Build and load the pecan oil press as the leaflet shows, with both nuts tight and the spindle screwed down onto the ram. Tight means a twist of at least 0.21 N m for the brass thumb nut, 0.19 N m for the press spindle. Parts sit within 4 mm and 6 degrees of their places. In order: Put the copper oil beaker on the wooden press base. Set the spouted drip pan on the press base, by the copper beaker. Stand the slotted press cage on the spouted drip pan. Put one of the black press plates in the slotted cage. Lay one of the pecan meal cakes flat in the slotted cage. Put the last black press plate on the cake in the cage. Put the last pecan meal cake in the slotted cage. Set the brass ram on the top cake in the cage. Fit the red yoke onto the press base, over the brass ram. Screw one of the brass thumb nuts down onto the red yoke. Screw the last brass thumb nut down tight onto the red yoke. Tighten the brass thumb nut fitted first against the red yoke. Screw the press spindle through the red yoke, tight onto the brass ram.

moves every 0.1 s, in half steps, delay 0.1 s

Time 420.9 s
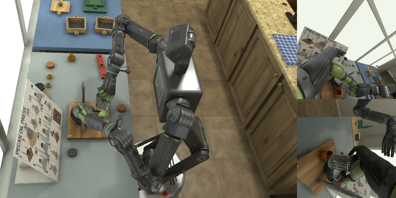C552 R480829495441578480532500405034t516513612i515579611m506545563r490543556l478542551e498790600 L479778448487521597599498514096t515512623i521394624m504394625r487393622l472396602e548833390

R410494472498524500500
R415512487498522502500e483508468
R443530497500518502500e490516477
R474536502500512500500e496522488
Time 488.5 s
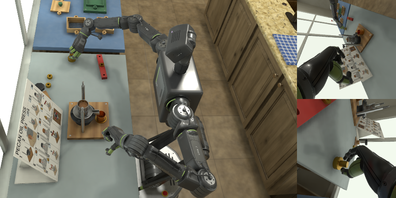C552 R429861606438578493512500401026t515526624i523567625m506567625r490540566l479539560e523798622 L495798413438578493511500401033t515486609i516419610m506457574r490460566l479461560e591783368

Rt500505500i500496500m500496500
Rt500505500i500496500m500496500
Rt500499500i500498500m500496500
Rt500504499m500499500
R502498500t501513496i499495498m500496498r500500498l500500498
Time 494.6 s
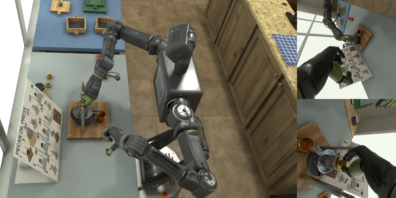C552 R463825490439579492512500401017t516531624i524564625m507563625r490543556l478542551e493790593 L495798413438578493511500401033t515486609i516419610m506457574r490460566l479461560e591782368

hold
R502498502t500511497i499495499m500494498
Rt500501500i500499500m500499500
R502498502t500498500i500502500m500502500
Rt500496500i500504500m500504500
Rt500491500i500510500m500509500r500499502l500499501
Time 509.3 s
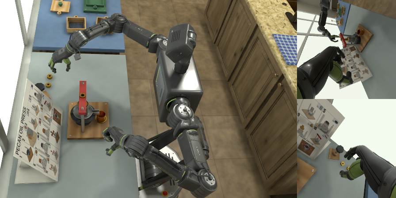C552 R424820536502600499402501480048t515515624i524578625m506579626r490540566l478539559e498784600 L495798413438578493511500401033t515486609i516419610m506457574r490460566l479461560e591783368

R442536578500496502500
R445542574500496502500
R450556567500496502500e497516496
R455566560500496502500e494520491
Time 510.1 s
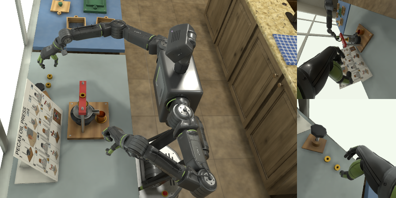C552 R404848562501600499404501473048t515515624i524578625m506579626r490540566l478539559e497796597 L495798413438578493511500401033t515486609i516419610m506457574r490460566l479461560e591783368

R499570504
R502548502
R502522502500500500500
hold
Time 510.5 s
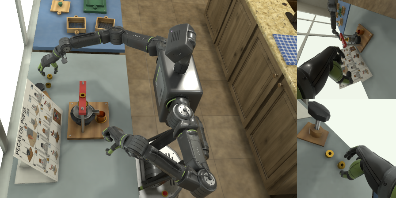C552 R403863563501600499404500472048t515515624i524578625m506579626r490540566l478539559e497802595 L495798413438578493511500401033t515486609i516419610m506457574r490460566l479461560e591783368

R502498500
hold
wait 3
R504498501
hold
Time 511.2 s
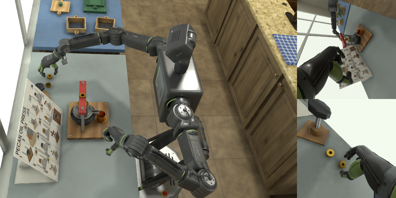C552 R403863562501600499404500472048t515515624i524578625m506579626r490540566l478539559e497802595 L495798413438578493511500401033t515486609i516419610m506457574r490460566l479461560e591783368

hold
hold
R500512500500498500500t500505500i500495500m500495500
R500526500500498502500
R500520500t500505500i500495500m500494500
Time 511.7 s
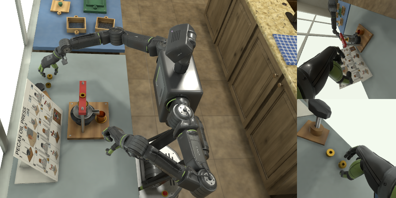C552 R403865562501600499404500471043t515518624i524575625m506576626r490540566l478539559e497804594 L495798413438578493511500401033t515486609i516419610m506457574r490460566l479461560e591783368

Rt500504500i500495500m500494500
Rt500504500i500496500m500494500
Rt500504500i500496500m500494500
Rt500504500i500496500m500494500
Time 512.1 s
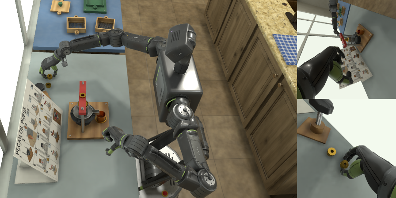C552 R403867562500600499404500471031t515523624i524570625m506569626r490540566l478539559e497804594 L495798413438578493511500401033t515486609i516419610m506457574r490460566l479461560e591783368

Rt500504500i500496500m500494500
Rt500505500i500495500m500494500
Rt500500499i500495500m500499499
Rt500502500i500499500m500498499
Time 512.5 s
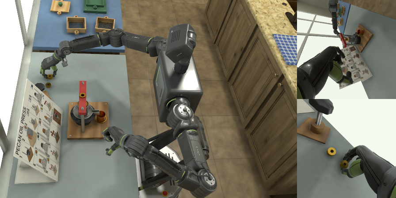C552 R403867562500600499404500471024t515525625i524565625m506564626r490540566l478539559e497804594 L495798413438578493511500401033t515486609i516419610m506457574r490460566l479461560e591783368

Rt500507498i500499499m500496498
R502486500t501512498i499498499m500494498r500500497l501500497
R502472500500498500500
R504444497500488500500t501510498i499497499r500500497
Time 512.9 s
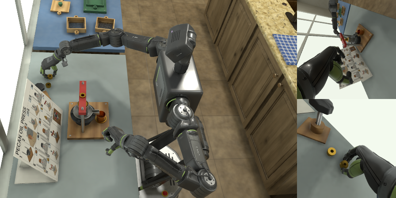C552 R403865562500600499404500471023t515526624i524565625m507564626r490540564l479539558e497803594 L495798413438578493511500401033t515486609i516419610m506457574r490460566l479461560e591783368

R509420492500478500500i499496499r500500497l501501498e496462513
R517406481500472500500t500510498m499493498l501501498
R525406468500468500500t500511498i500495499r500500497l500500498
R536414450500466500500t500512497r500501497l500500498
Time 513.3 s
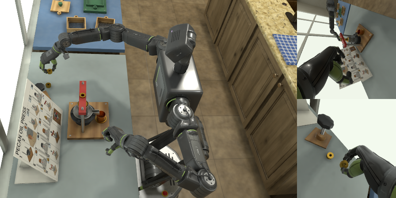C552 R405848559500600500411500455022t515526625i523565625m506563626r490540561l479540555e497795598 L495798413438578493511500401033t515486609i516419610m506457574r490460566l479461560e591783368

R544424436500466500500l500500498
R549438427500470498500m500493497r500501498l500501498
R552450423500472498500r500501498l500501498
R556456418498472498500
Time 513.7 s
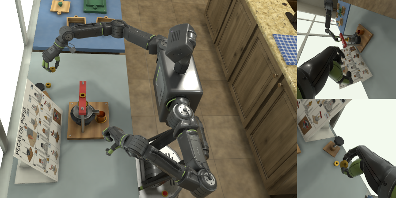C552 R415833545500600500424500435022t515527624i524565625m506563626r490541558l478541552e497791599 L495798413438578493511500401033t515486609i516419610m506457574r490460566l479461560e591783368

R558460418498472500500e492486491
R557458416500472500500r500501499l500501499e490482485
R556458418500472500500e484482478
R556462418500470498500e481486471
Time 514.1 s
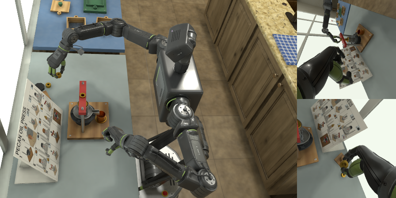C552 R427824527500600500440500420022t515527624i524564625m506563626r490542556l478542551e495788596 L495798413438578493511500401033t515486609i516419610m506457574r490460566l479461560e591783368

R556458418500470498500e480484467
R556458418500472500500
R556458420498472500500
R556460420498472500500
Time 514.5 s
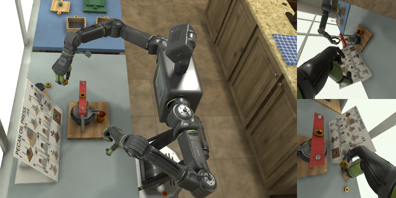C552 R439816508500600500459500409022t515527624i524564625m506563626r490543556l478542551e491784589 L495798413438578493511500401033t515486609i516419610m506457574r490460566l479461560e591783368

R556458420500472500500
R558460420500472498500
R558460418500474498500e483476442
R556462418498476500500e484476440
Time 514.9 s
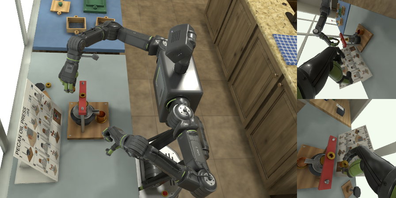C552 R451807490501600500479500402022t515527624i524564625m506563626r490543556l478542551e487780577 L495798412438578493511500401033t515486609i516419610m506457574r490460566l479461560e591783368

R556468420498476500500e485480434
R551486429500472500500e490490437
R543500440500468500500
R527514465500472500500i499495498
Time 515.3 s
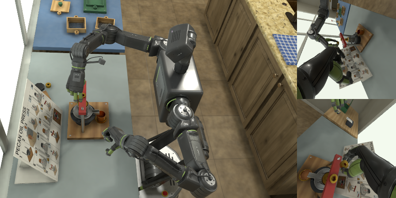C552 R463803473500600500500500400022t515527624i524564625m506563626r490543556l478542551e484778563 L495798412438578493511500401033t515486609i516419610m506457574r490460566l479461560e591784368

R510520488498482500500
R502516502498490500500
R503504504
hold
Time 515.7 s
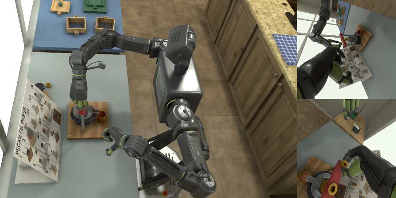C552 R465807470500600499513499401022t515527624i524564625m506563626r490543556l478542551e484781561 L495798413438578493511500401033t515486609i516419610m506457574r490460566l479461560e590783368

hold
hold
R500502500
R500506500
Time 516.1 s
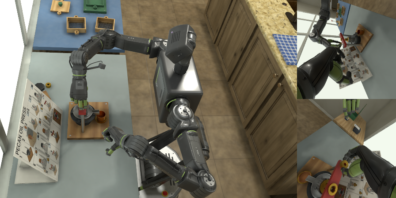C552 R465807469500600499513499401022t515527624i524564625m506563626r490543556l478542551e484781561 L495798412438578493511500401033t515486609i516419610m506457574r490460566l479461560e591784368

R500508500
R500508500498500502500
R500508500
R500508502
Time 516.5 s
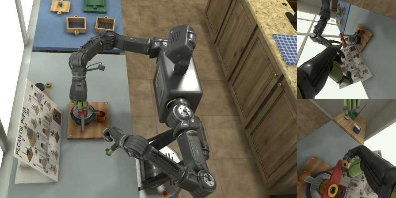C552 R464809469500600499512499401022t515527624i524564625m506563626r490543556l478542551e484782561 L495798413438578493511500401033t515486609i516419610m506457574r490460566l479461560e591783368

R502510502
R502510502
R502498502
hold
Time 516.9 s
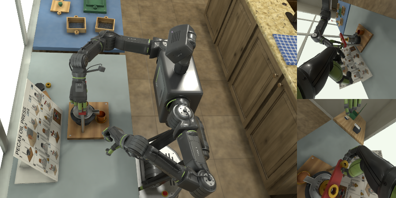C552 R464810469499600498512499401022t515526624i524564624m506563625r490543556l478542551e484783561 L495798413438578493511500401033t515486609i516419610m506457574r490460566l479461560e591783368

hold
hold
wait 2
R502498502500502500500
R502498502500510500500t499513497m500495499
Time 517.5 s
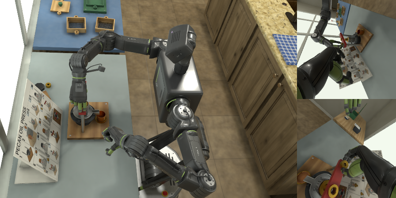C552 R464810469499600499512499401022t515526624i524564624m506563625r490543556l478542551e484783561 L495798413438578493511500401033t515486609i516419610m506457574r490460566l479461560e591784368

R502498502498536500500
R500498502498562500500
R500498502498576500500
R500498502498578500500t502513497m500494497
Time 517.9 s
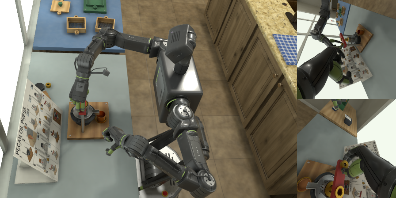C552 R464810469499600499472499404022t513526624i524564624m506563626r490543556l478542551e485779566 L495798413438578493511500401033t515486609i516419610m506457574r490460566l479461560e591784368

R500498502498578498500
R500498502498572498500e502466486
R502496502498546500500
hold
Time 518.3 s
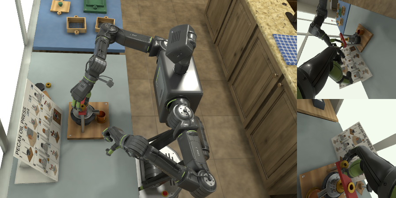C552 R464810469499600499431498428022t513526624i524564624m506563626r490543556l478542551e485773564 L495798412438578493511500401033t515486609i516419610m506457574r490460566l479461560e591783368

hold
R502496502500500500500t503513497
R502498502t503510498i499497500m500495499
Rt501503500i500499500m500498500
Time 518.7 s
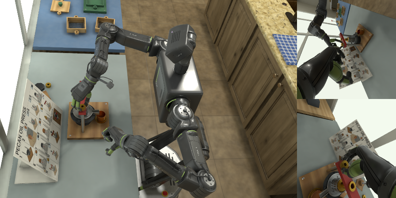C552 R464810469499600499430498429022t514526624i524564625m506563626r490543556l478542551e485773564 L495798413438578493511500401033t515486609i516419610m506457574r490460566l479461560e590783368

R502500502t499499500i500501500m500501500
Rt499497500i500503500m500503500
R503500504t500495500i500505500m500505500
R508502515502498498500t501484499i500517500m500519499r500500503l501498504
R515504528t501485499i500518500m500520499r500499504l500499503
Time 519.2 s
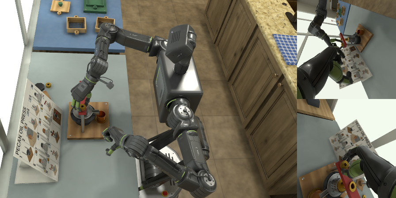C552 R464811469499600499430499429032t513521625i524568625m506568626r490543556l478542551e485773565 L495798412438578493511500401033t515486609i516419610m506457574r490460566l479461560e591783368

R515504532502498498500t501489500m500514499r500498507l501498506
R515504528t501496500r500499504l500499503
R509502517500498498500t501499500r500500503l500500503
Ri499497501r500500502l500500502
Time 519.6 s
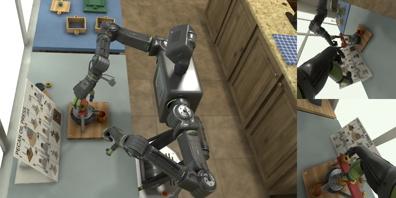C552 R467812474500600499431500428064t515508624i525589625m506586625r490541563l478540556e486774570 L495798413438578493511500401033t515486609i516419610m506457574r490460566l479461560e591783368

R503500506r500499503
Ri498494501r500500502
R501500508i499493500r500500502l500500501
R497500517i499492500
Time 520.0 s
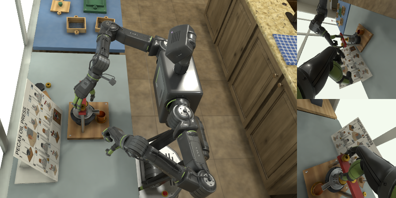C552 R467812474501600499432500427065t515508624i524590625m506586625r490540565l478540558e486774570 L495798412438578493511500401033t515486609i516419610m506457574r490460566l479461560e591783368

R494498525i499491500
R497498531i498489500
R507500529i498487500l501499501
R520500523i499486500
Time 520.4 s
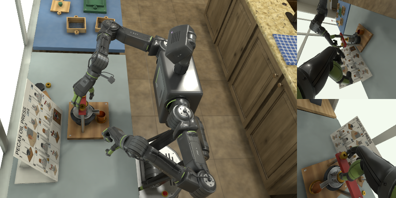C552 R466812479501600499431500427065t515508624i523590625m506586625r490540566l478540559e487775575 L494798412438578493511500401033t515486609i516419610m506457574r490460566l479461560e590783368

R531498513
R535496500
R533498489i502498500
R533500478i502502500
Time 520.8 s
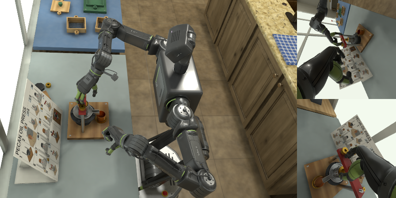C552 R471811481501600499431500428058t515508624i521576625m506586625r490540566l479539560e487775576 L495798413438578493511500401033t515486609i516419610m506457574r490460566l479461560e591783368

R532502471i503505500e495486470
R529502465i503506501e495486466
R524502462i502507501m503506501e493498467
R514506459i500505500m504511502e493504467
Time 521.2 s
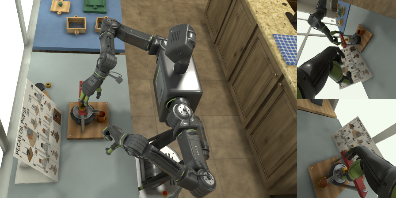C552 R475811478500600499430499429055t515508624i525581626m503575623r490540566l479539560e486772571 L495798414438578493511500401033t515486609i516419610m506457574r490460566l479461560e590783368

R496508462m503516503
R482508475m504518503
R472504490m503514501
R473500506m501504500
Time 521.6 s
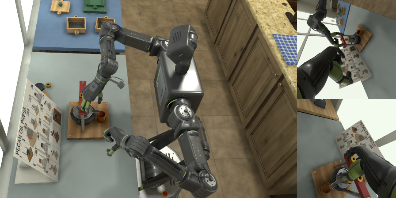C552 R475812470501600500431501427064t515508624i524585625m508590626r490540567l479539560e485773566 L495798412438578493511501401033t515486609i516419610m506457574r490460566l479461560e591783368

R477496518m498496499
R477496524m497493499
R478496526
R480498529i499499500m499493500
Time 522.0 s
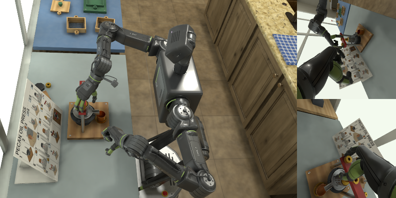C552 R469812473501600499432500427066t515508624i525587625m507590625r490540567l479539560e486774569 L495798413438578493511500401033t515486609i516419610m506457574r490460566l479461560e591783368

R487498532m500494500
R495500533i497493500m500498500
R507500529i498491500m500501500
R520498523i499489501
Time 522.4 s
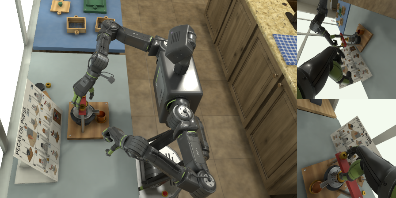C552 R466812479501600499431500427064t515508624i523591625m506584625r490540567l479539560e487775575 L494798413438578493511500401033t515486609i516419610m506457574r490460566l479461560e590783368

R531498513i500489501
R535498500
R535498488i501494500
R535498476i502499500
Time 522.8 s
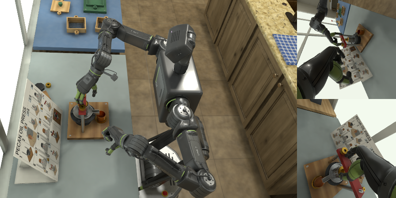C552 R470812482501600499431500428059t515508624i521579625m506585625r490540567l479539560e487775576 L495798413438578493511500401033t515486609i516419610m506457574r490460566l479461560e591783368

R534500470i503504500e495486470
R529500467i503506500
R526500461i502507500m504507501
R514504459i500505500m505512502
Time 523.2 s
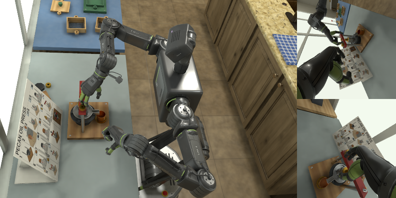C552 R475811478500600499430500429055t515508624i524581625m504574623r490540567l479539560e486772571 L495798414438578493511500401033t515486609i516419610m506457574r490460566l479461560e590784368

R496506464502496500500m503516502
R482506477m502517502
R474502492m501512501
R477498508m500501500
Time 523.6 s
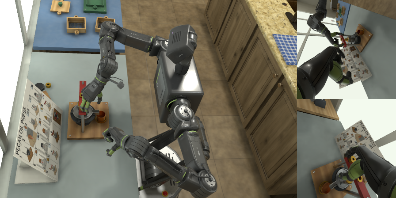C552 R474812470501600500432500427065t515508624i524585625m508590626r490540567l479539560e485773566 L495798412438578493511501401033t515486609i516419610m506457574r490460566l479461560e591784368

R479496518m498495500
R477496522m498493499
R476498526m498493499
R480500529m499492499
